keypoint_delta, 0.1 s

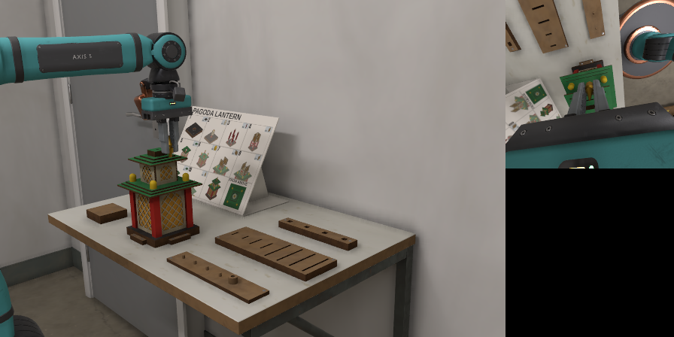R -204 258 1233, 0 100 -1, -74 0 -67, 14. Camera 502, -1 25 97, 100 2 0

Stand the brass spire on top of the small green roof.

R469473549487499493508499512
